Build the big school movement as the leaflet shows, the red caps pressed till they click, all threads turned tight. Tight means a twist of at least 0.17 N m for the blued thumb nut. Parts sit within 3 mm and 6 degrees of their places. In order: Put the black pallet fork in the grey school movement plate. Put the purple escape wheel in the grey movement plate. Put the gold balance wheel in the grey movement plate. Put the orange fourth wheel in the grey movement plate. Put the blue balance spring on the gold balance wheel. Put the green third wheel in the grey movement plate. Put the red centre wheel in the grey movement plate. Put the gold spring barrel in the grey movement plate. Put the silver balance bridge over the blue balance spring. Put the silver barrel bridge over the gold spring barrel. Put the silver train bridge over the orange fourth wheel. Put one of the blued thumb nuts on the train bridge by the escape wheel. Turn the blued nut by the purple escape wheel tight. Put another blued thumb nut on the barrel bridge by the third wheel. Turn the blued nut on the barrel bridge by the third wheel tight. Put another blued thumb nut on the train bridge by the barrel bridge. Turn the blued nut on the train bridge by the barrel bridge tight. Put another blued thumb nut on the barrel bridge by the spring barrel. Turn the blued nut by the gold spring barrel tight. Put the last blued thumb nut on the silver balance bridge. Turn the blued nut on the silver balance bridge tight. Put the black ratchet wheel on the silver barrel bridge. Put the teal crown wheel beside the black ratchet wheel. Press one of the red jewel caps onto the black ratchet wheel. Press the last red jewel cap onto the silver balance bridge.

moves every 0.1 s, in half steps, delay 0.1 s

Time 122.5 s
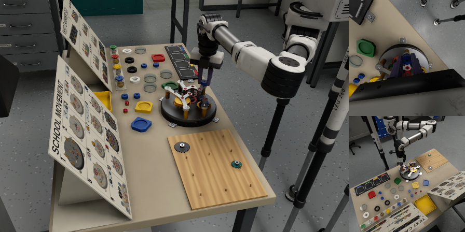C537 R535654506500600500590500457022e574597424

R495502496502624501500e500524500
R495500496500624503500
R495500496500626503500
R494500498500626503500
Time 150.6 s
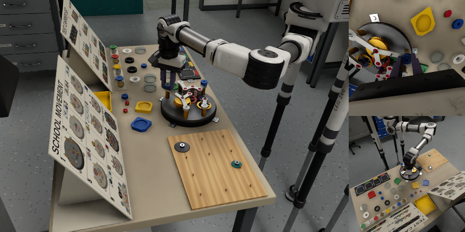C537 R501654497500600500408500540022e563596431

R497500500500548500500
R497500500500592500500
R497500500502620501500
R497500500502626501500
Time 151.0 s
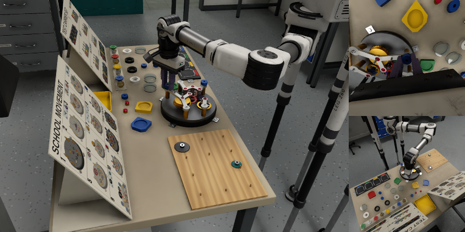C537 R502654497500600500431500572022e563596431

R497500500502628501500e496518502
R496500502502628501500
R496500502502628501500
R496500502503628500500
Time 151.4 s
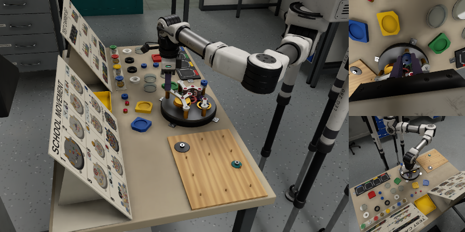C537 R502654497500600499521501598022e562599431

R496500502503628500500
R496500502503628500500
R496500502502628501500
R498500503503628500500e501514498
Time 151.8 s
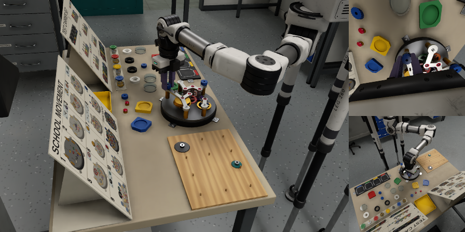C537 R501654497500600499588500547022e562600431

R498500503503626500500
R498500503503626500500
R498500503503628500500
R498500503503628500500
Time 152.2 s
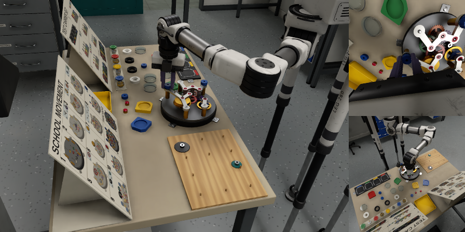C537 R501654497500600499597500475022e562602431

R498500503503628500500
R498500503503628500500
R498500503503628500500
R498500503502628501500
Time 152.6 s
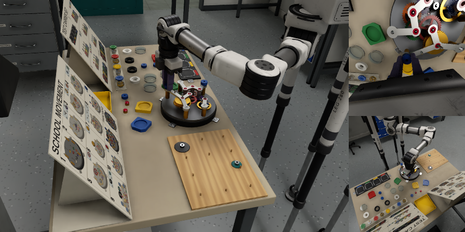C537 R501654497500600499543499410022e562603431

R498500503502628501500
R498500503502620501500
R498500503503580500500
hold
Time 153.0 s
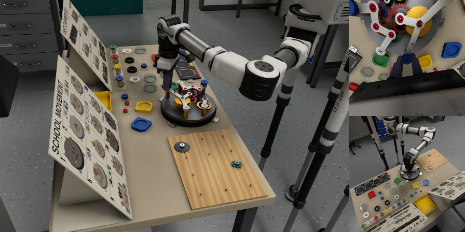C537 R501654497500600499463499407022e562604431

hold
R499500502502502501500
hold
hold
R498500503502500501510
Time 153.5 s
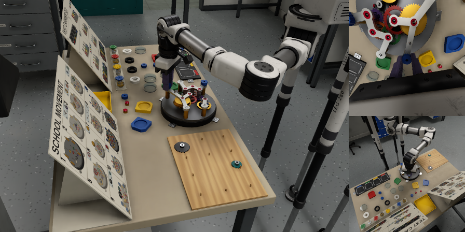C537 R501654497500600499457499410022e562605431

R498500503502500501509
hold
hold
hold
hold
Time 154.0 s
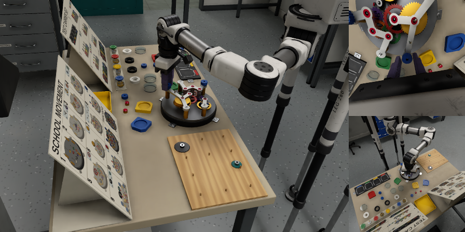C537 R501654498500600500457500410031e562605431

R501500498500474500500
R501500498500430500500
R500500500500392500500
R500500500500378500500
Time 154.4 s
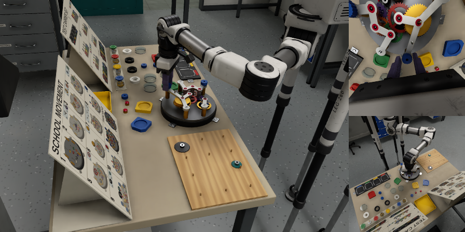C537 R501654498500600500476500403031e562604431

R500500500501376498500
R500500500501376498500
R500500500498376499500e500494500
R500500500498376499500
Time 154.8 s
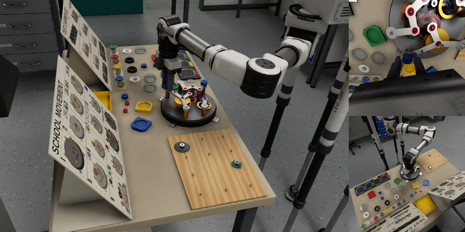C537 R501654498500600500557500418031e562602431

R500500500500374500500
R498498499500374500500
R500500500500376500500
R500500500500376500500e499494502
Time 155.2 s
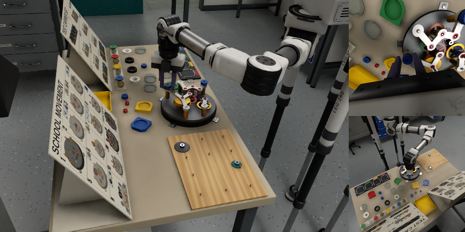C537 R501654498500600500600500500031e562599431

R500500500500376500500
R500500500500376500500
R501500498498376499500
R501500498500374500500
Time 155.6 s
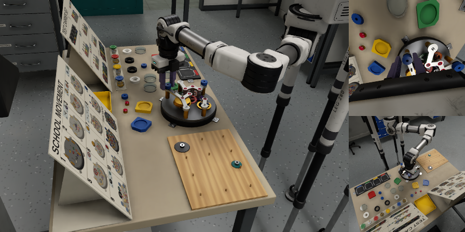C537 R501654498500600500574500568031e562598431

R500500500500374500500
R500500500500376500500
R499500502500376500500
R500500500500376500500e502488501
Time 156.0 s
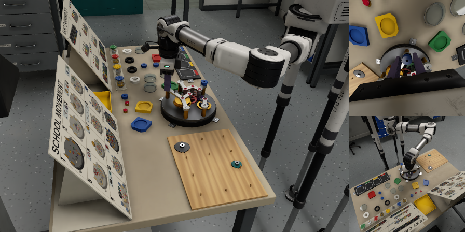C537 R501654498500600500486500599031e563594432

R500500500498376499500
R500500500501376498500
R500500500500400500469
R501500498500446500500
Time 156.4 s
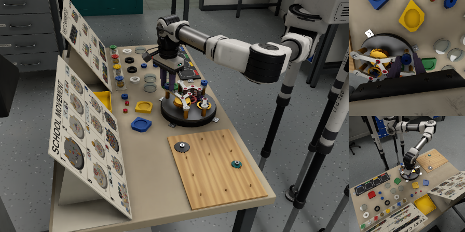C537 R501654498500600500417500555031e563591432

hold
hold
R499500502500500500500
hold
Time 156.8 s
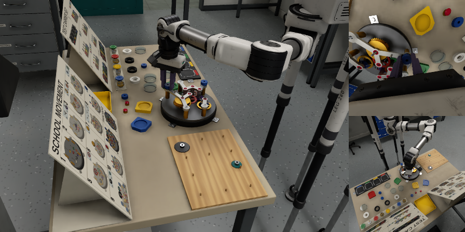C537 R501654497500600500410500543022e563590432

R499500502500526500500
R499500502500572500500
R499500502502610501500
R499500502502626501500
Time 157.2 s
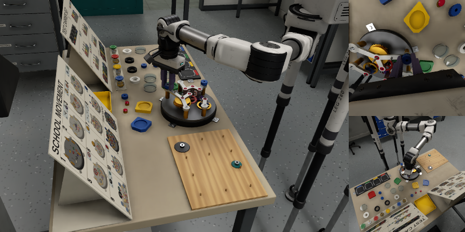C537 R501654497500600500426500567022e563591432

R499500502502628501500e497528498
R499500502502626501500
R499500502502626501500
R499500502502626501500
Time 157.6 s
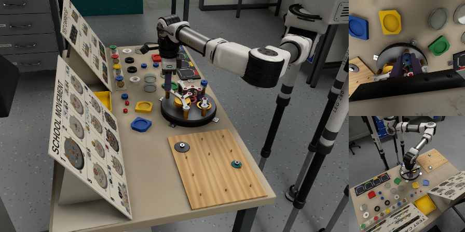C537 R501654497500600499514501599022e563596432

R499500502503626500500
R499500502503626500500
R499500502503626500500
R499500502503626500500
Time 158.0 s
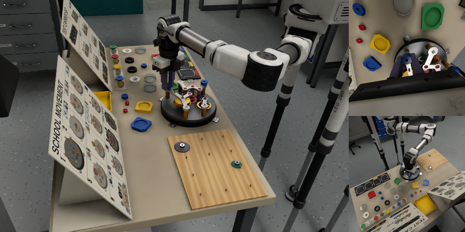C537 R501654497500600499585501553022e562598431

R499500502503626500500
R499500502503626500500
R497500500503626500500e497522500
R497500500503626500500
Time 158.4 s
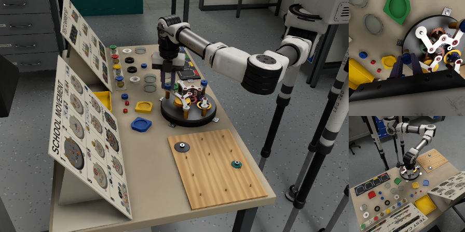C537 R501654497500600499598500481022e562600431

R497500500502626501500
R496500502502626501500
R496500502502626501500
R496500502502626501500
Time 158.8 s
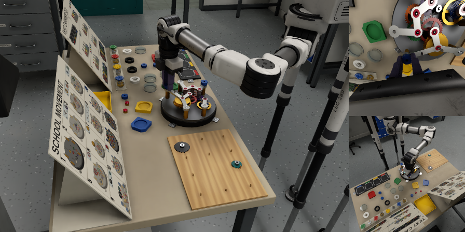C537 R502654497500600499549499413022e562602431

R496500502502626501500
R496500502502626501500e501512498
R496500502502600501500
R498500503503556500500
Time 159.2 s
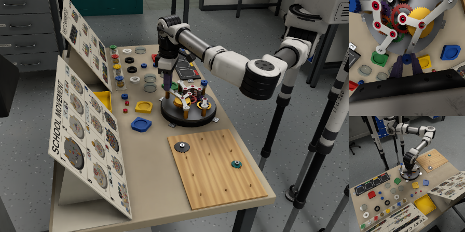C537 R502654497500600499461499408022e562604431

hold
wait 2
R498500503502502501510
R498500503502502501508
hold
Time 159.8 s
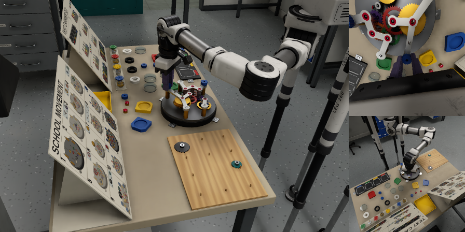C537 R501654497500600500454500411022e562604431

hold
hold
hold
R498488499500498500507
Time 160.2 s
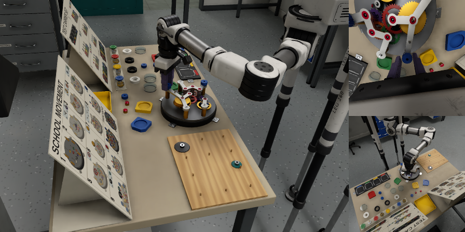C537 R501654498500600500453500412030e562605431

R496470499500496500500
R480462503500478500500
R457472507500448500500
R439490511500418500500
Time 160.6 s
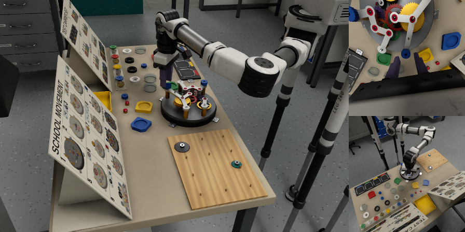C537 R499648498500600500462500407037e561602432

R433506512498398499500
R436516511498386499500e460500535
R444522510500382500500e467508530
R448528508499382502500
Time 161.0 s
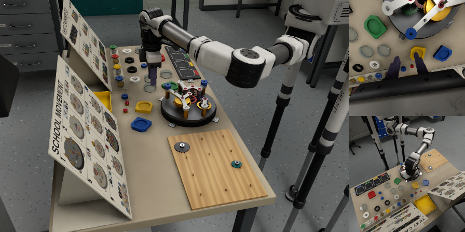C537 R486650500501600500532500405037e553600439

R451532508499382502500
R450530509499382502500
R450530509500380500500
R447532510500382500500
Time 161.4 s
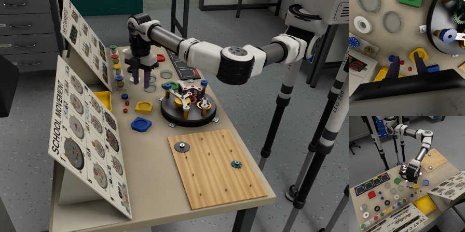C537 R475656502500600500595499468037e546602446

R444534510499382502500
R441536510499390502500
R441534510499406502500
R455528509499434502500
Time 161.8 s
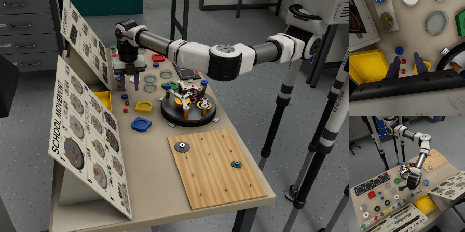C537 R463663504501600500591499541037e539604455

R478514506499468502500
R494502501
R500498497502500501500
hold
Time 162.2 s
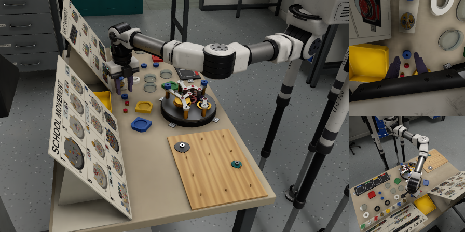C537 R460665504500600500584500554037e537605457

R500502500
R500508500e498514499
R501518498e502516497
R501526498
